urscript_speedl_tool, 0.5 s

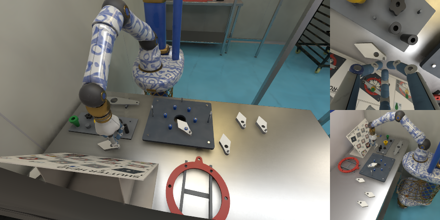R -218 551 344, 1 100 1, 99 -1 -14, 11, tips 0 -15 145, 12 6 145, -12 6 145. Base. Camera 620, -1 73 68, 100 1 0

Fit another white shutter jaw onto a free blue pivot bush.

speedl(in_tool([-0.003, -0.007, 0.018, 0.00, 0.00, -0.02]), a=5)
rq_move(225)
set_thumb([0.000, -0.009, 0.005])
set_index([0.013, 0.008, 0.007])
set_middle([-0.013, 0.007, 0.007])
set_base([0.000, 0.000, 0.000])
